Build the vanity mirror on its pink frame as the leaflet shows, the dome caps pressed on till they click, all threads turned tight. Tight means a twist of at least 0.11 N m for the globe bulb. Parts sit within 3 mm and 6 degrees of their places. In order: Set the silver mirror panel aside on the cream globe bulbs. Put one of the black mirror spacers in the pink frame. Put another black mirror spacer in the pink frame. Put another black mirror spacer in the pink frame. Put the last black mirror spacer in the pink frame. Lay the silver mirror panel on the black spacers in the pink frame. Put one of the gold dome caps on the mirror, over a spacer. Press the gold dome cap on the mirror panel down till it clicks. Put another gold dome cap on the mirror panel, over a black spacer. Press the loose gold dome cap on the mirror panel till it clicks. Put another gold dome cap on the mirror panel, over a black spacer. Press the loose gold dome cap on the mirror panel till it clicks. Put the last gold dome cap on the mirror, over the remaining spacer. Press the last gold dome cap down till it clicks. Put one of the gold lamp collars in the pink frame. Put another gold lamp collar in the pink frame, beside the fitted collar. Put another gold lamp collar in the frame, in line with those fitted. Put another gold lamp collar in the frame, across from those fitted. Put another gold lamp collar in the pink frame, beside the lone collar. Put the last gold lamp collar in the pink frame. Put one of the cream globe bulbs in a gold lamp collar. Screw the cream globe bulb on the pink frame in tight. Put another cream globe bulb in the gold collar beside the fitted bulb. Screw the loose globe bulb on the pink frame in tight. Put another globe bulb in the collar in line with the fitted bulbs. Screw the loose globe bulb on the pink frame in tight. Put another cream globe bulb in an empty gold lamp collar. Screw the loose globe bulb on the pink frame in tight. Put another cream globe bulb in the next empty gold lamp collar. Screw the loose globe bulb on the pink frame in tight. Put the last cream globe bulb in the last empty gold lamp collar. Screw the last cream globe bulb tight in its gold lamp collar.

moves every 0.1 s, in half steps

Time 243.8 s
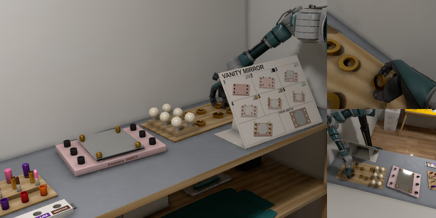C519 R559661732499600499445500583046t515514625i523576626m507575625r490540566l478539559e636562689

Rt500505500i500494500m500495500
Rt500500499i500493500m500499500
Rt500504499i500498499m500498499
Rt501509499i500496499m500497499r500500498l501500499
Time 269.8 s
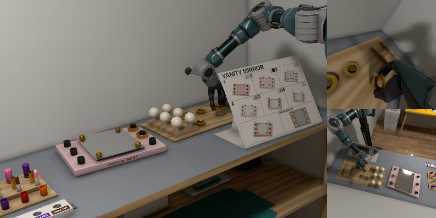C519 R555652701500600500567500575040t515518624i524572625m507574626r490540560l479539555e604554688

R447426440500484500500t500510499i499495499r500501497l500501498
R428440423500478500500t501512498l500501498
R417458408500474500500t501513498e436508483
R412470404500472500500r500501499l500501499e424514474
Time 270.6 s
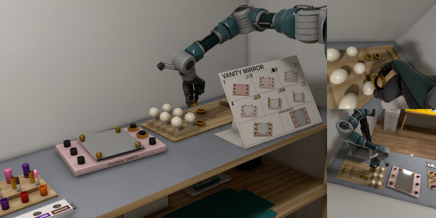C519 R523635667500600500536500593041t515517625i524572626m507574625r490542556l478541551e581555679

R412498402499472502500i499496499r500501500
R412502402499470502500
R414506404500472500500
R414508404500472500500e421504420
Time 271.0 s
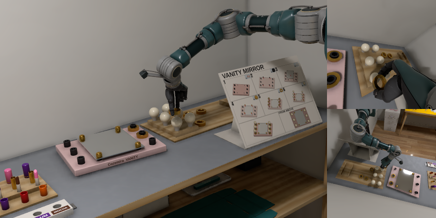C519 R504635647501600500517500599041t515517625i524572625m507574625r490543556l478542551e563557665

R417512408499472502500
R423516414501474503500
R437528428501478503500t501511498
R452538444499484502500t501512498i500495499m499494498
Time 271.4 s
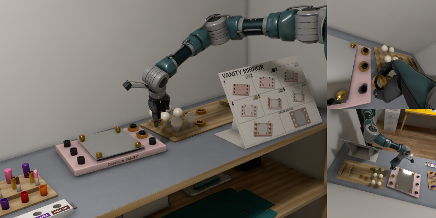C519 R488639630500600501499499600041t515517624i524572625m507574625r490543556l478542551e550559649

R472542466499490502500m499493498
R488538485t500512498
R499526496499498502500
R504512499t500508499i499496500m500495499
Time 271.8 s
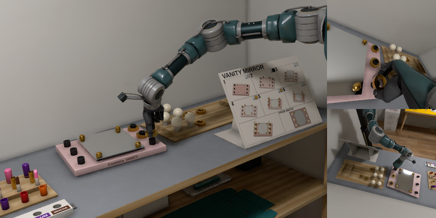C519 R484647625500600500494500600040t516518624i524572625m506574625r490543556l478542551e547562642

hold
hold
hold
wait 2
R506496502
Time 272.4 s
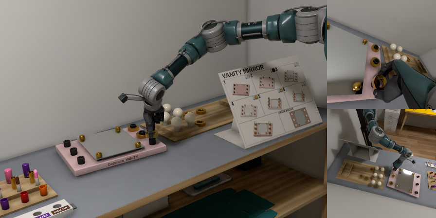C519 R484648625500600500494500600041t516517624i524572626m506574625r490543556l478542551e547563642

hold
hold
hold
R502512501
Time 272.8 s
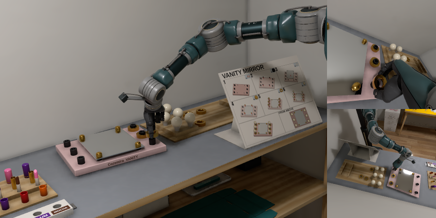C519 R484648626500600500494500600041t516517624i524572626m506574625r490543556l478542551e548562643

R500526500e492510482
R502534501e490514479
R502532501e490516479
R504524501t499509499i500496499
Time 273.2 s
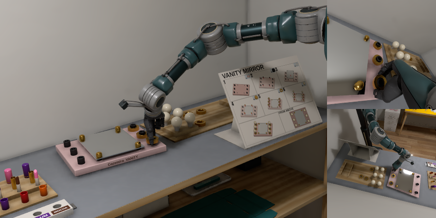C519 R484654626500600500494500600041t516517624i524572626m506574625r490543556l478542551e546564640

R502516501500500500500
hold
hold
R504498499
hold
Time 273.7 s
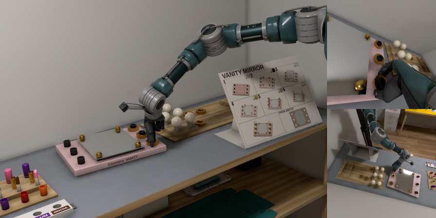C519 R484656626500600500494500600041t515517624i524572625m506574625r490543556l478542551e546565639

hold
Rt500505500i500498500m500497500
Rt500501500i500500501m500499500
Rt500499500i500501500m500501500
R503498499t500499500i500502500m500502500
Rt500498500i500503500m500503500
Rt500497500i500503500m500503500
Rt500492500i500512500m500509500r500498503l500500502
Rt500495500r500497504l500499503
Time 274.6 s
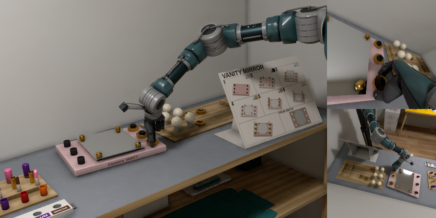C519 R484656626500600500494500600051t515512625i524577626m506579626r490542557l478542551e546565639

Ri499507500r500497504l501497504
Rr500499505l501498505
Rr500500504l500500503
Rr500501503l500500503
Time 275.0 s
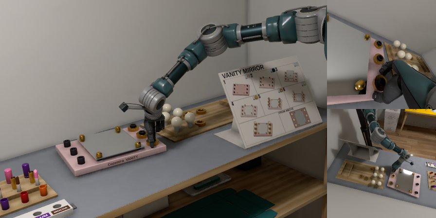C519 R484656626500600500494500600060t515509625i523585626m506585626r490540562l479539556e546565639

R504490499r500500502
R504476501r500500502
R503458503r500500502l501500501
R507442505
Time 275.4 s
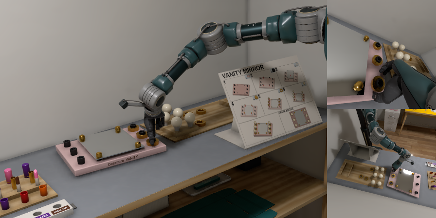C519 R484652626500600500494500600061t515509625i523585626m506585626r490540565l479539559e547564641

R517434523500498500500
R534436553500494500500l500500501
R552448585500494500500
R563462602500492500500
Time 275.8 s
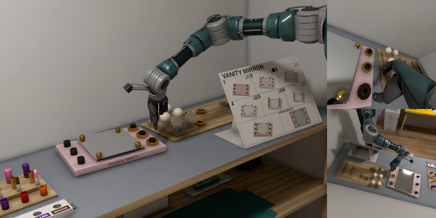C519 R489640636500600500491500600061t515509625i523584626m506585626r490540566l479539560e554558655

R568476610500492500500
R568484610500490500500
R570490613500490500500
R570492613500490500500
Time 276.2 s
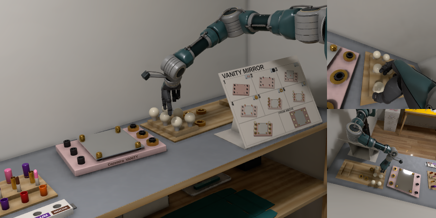C519 R503636658500600500485500599061t515509625i523584626m506585626r490540566l479539560e573556673

R569496613500492500500
R569498613500492500500
R568500612500490500500
R568504612500490500500e601504539
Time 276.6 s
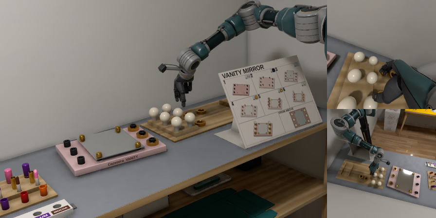C519 R516636681500600499478501598061t515509625i523584626m506585626r490540566l479539560e593552684

R568508612500492500500e597512531
R568516610500492500500
R565522607502492501500
R560530599502492501500
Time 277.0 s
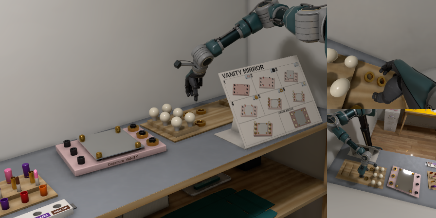C519 R529639704500600499472501596061t515509625i523584626m506585626r490540566l479539560e611552689

R548538579502492501500
R535548555e510512502
R521550531500498500500e494518500
R509544512e483518500
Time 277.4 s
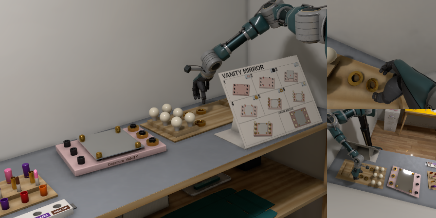C519 R537648717500600499469501595061t515509625i523584626m506585626r490540566l479539560e615553690

R502528501e481510499
Re486508497
hold
hold
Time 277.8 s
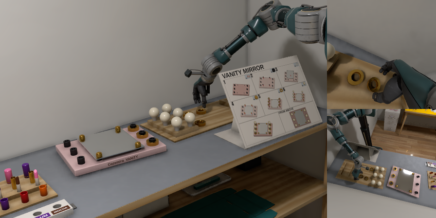C519 R537652717500600499469501595061t515509625i523584626m506585626r490540566l479539560e613554690

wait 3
R499500497
R498500495
hold
hold
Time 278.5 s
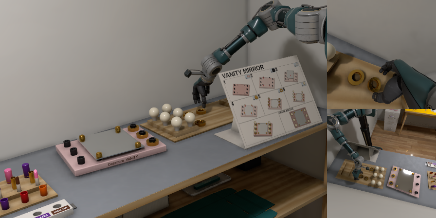C519 R537652717500600499469501595061t515509625i523584626m506585626r490540566l479539560e613554690

hold
R501514496
R501528496
R501536498
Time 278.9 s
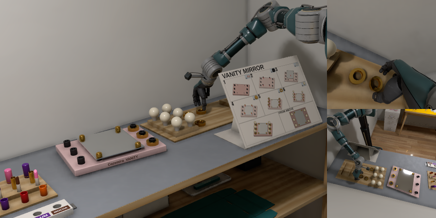C519 R537655717500600499469501595061t515509625i523584626m506585626r490540566l479539560e611555689

R503534499
R501526498
R501516498
R501506498
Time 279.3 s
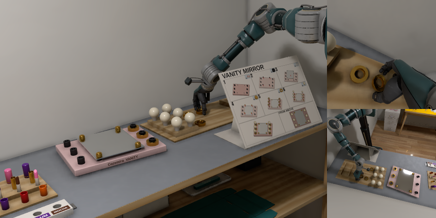C519 R537661717500600499469501595060t515509625i523584626m506585625r490540566l479539560e608557689

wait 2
Rm501499500
hold
Rt500504500i500497500m500495500
R501500496
Rm500495500
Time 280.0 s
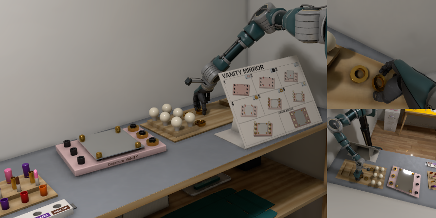C519 R537661717500600499469500595055t515512625i523583626m506581625r490540566l479539560e608557689

Rt500504500i500497500m500495500
Ri500496500m500495500
Rt500504500m500495500
Rt500504500i500495500m500495500
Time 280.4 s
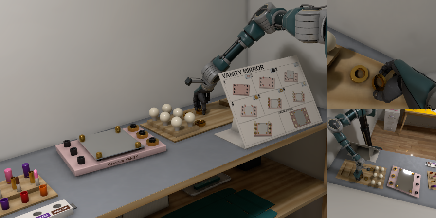C519 R537661717500600499469501595049t515515625i523581626m506576625r490540566l479539560e608557689

Rt500504500m500495500
Rt500504500i500494500m500498500
Rt500499500i500494500m500500499
Ri500493499
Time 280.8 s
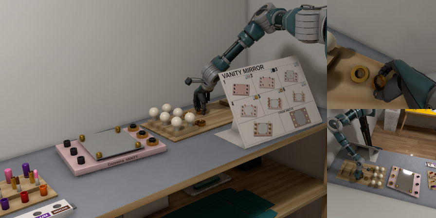C519 R537661717500600499469500595045t515515625i524576626m506575625r490540566l479539560e608557689

Ri500492500
Ri500493499
Rt500505499i500498499
Rt501511499i500498499m500497500r500500498l500500498
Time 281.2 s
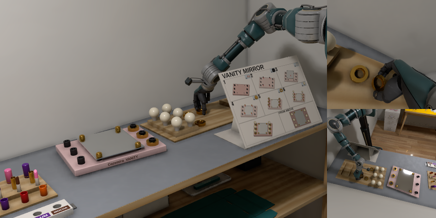C519 R537661717500600499469501595043t514515625i524572625m506574625r490540566l479539560e608557689

Rt501515498i499496499m500495499r500500497l501500497
R501492498
R501478498t501513498i499493499m500495499r500500497l501501497
R501460498r500500497
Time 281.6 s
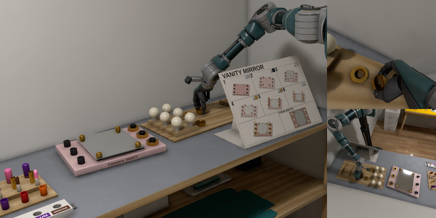C519 R537659717500600499469501595041t515517624i524573625m506574625r490540563l479539557e609556689

R503442499l500500498
R503430499m500494499r500500497l500500498
R503420499e533480503
R501422498r500501497l500501498
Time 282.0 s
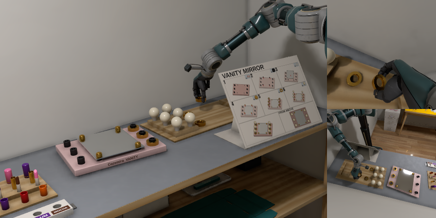C519 R537644717500600499469500595041t515517624i524573626m506574625r490540559l479540554e616552690

R499432496
R501454496
R501476498r500501498l500501498
hold
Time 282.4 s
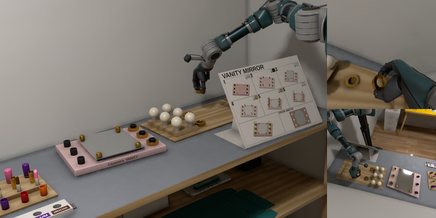C519 R537636717500600499469500595041t515517624i524573626m506574625r490541557l478541552e620548690

hold
Rr499501499
hold
B504500500
B510500500
B519500500
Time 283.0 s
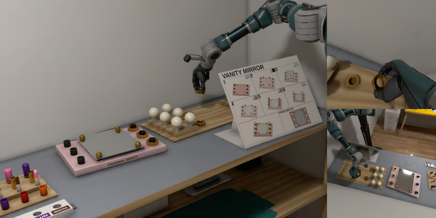C519 R536636716499600499469500595041t515517624i524573626m506574625r490542556l478542551e619548689

B527500500
B534500501
B541500501
B547501501
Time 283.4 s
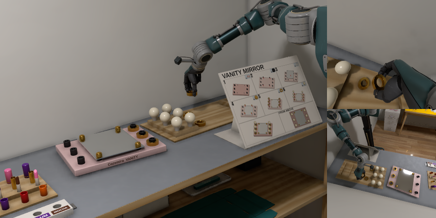C519 R525636709500600499469500595041t515517624i524573626m506574625r490542556l478542551e608548682

B552501500
B557500500
B561500500
B565500501
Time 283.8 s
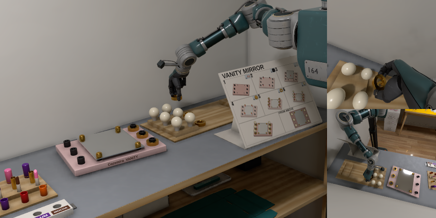C519 R510636697499600499469500595041t515517624i524573626m506574625r490542556l478542551e589548669

B567500501
B569500501
B569500500
B569501500
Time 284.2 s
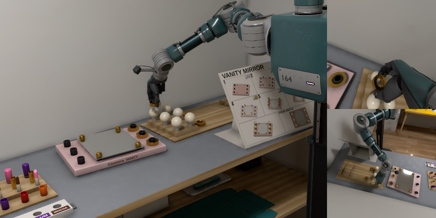C519 R487636681500600499468500595041t515517624i524573626m506574625r490542556l478542551e567548653

B568500501
B566500501
B563500501
B559501500
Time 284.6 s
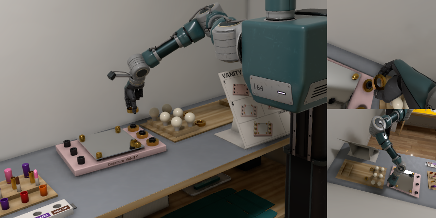C519 R461636663500600500468500595041t515517624i524573626m506574625r490542556l478542551e544548637

B555501500
B550500500
B544500501
B537500501
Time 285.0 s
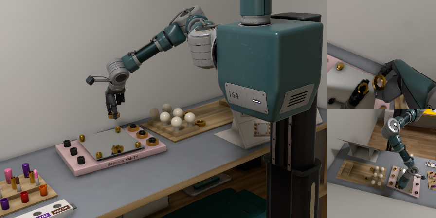C519 R444636651500600500468500595041t515517624i524573626m506574625r490542556l478542551e527548625

Rt502512499m500494498r500501500 B530500500
B522500500
B515500500
hold
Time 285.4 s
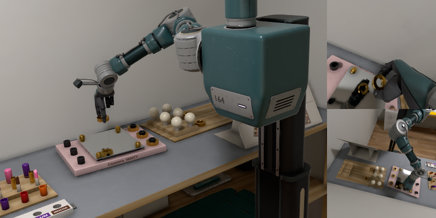C519 R436636645500600500468500595041t516517625i524572626m507573625r490543556l478542551e519548619

hold
hold
R503498499
hold
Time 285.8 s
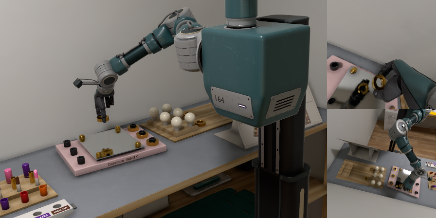C519 R436636645500600499468500595041t516517625i524572626m507573625r490543556l478542551e519548619

hold
R486498493t500513498
R473498488500502500500
R452500480
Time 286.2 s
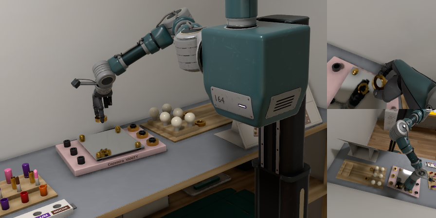C519 R433636644500600499468500595041t516517625i524572626m507573625r490543556l478542551e516549619

R437500474
R416498467
R403500462
R398508458
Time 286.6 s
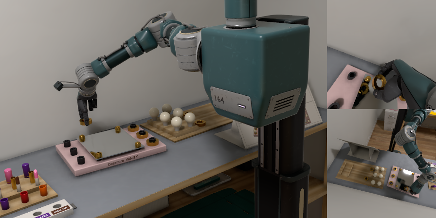C519 R418636638500600499469501595041t515517625i524572626m507573625r490543556l478542551e502551616

R404518460
R426532470
R450542479
R478542490502500501500
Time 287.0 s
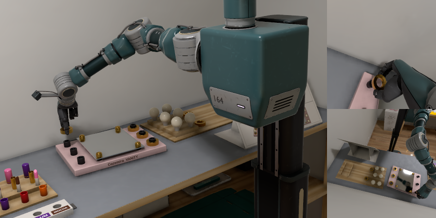C519 R401643632500600499469501595041t515517625i524572626m507573625r490543556l478542551e484554610

R495534496
R503518499
R503506499
hold
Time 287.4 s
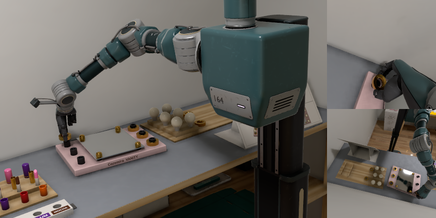C519 R400648632500600500469500595041t515517625i524572626m507573625r490543556l478542551e480554607

R504498500
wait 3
R506498500
hold
hold
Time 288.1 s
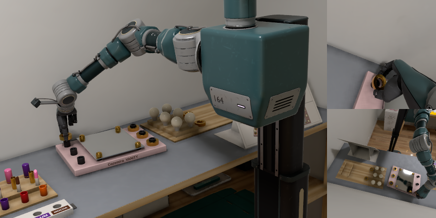C519 R401648632500600500469500595041t515517625i524572626m507573625r490543556l478542551e480554608

Rt499512498
hold
hold
R504512500
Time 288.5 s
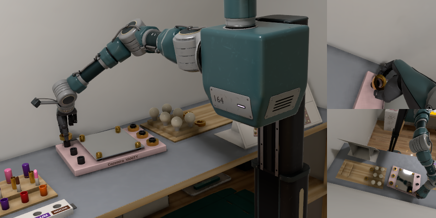C519 R401648632500600500469500595041t514517625i524572626m507573625r490543556l478542551e480554608

R504524501
R502534501
R501532498t502513498
R503524497
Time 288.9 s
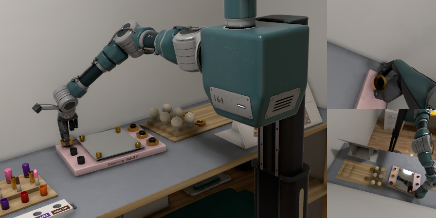C519 R401653633500600500469500595041t514517625i524572626m507573625r490543556l478542551e477555605

R503514497
hold
R504500500
hold
hold
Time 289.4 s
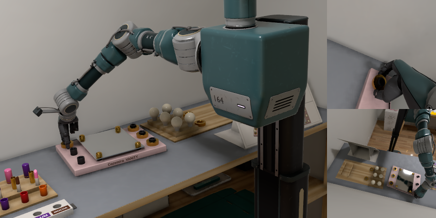C519 R401656633500600500469500595041t515517625i524572626m507573625r490543556l478542551e475556604

Rt500506499i500497499m500497499
Rt499500500i500499500m500499500
Rt500499500i500501500m500501500
Rt500499500i500502500m500502500
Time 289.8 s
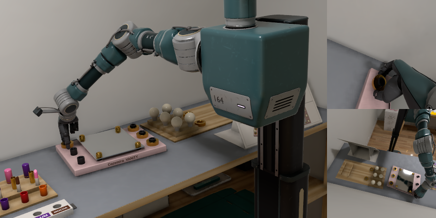C519 R401656633500600500469500595043t514515625i524573626m507574625r490543556l478542551e475556604

Rt500499500i500503500m500503500
Rt500498500i500503500m500503500
Rt500493500i500510500m500508500r500498503l500500502
Rt500495500m500508500r500497504l500499503
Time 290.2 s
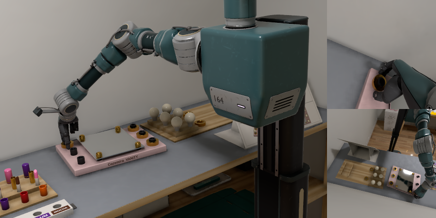C519 R401656633500600500469500595054t514511625i524580626m507580625r490542558l478541552e475556604

Rr500498506l501498506
Rl501498505
Rl500500503
Rr500500502l500500502
R503490497r500500502l500500502
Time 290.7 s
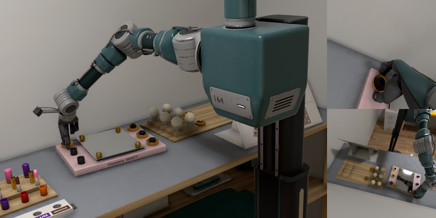C519 R401656633500600500469500595060t514509625i524584626m507584625r490540563l478540557e475556604

R503478497r500500502l501499502
R504460500r500500502
R509444504500502500500
R527436514500504500500
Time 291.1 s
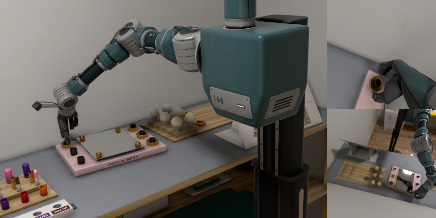C519 R401651633500600500469500595060t514509625i524584626m507584625r490540565l479539559e480554607

R556442532500510500500e566490535
R584454549500514500500e580490537
R600466559498518499500e586488532
R608474566498520499500e582486526
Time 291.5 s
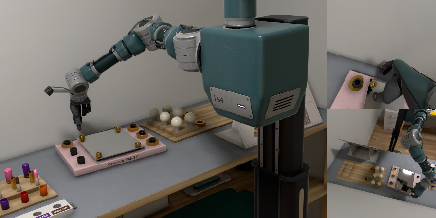C519 R415639642500600500478500597060t514509625i524584626m507584625r490540566l479539559e496552615

R610482567500520500500e578484521
R610488567500520500500e575486515
R610490567500520500500e575488511
R610492567500520500500
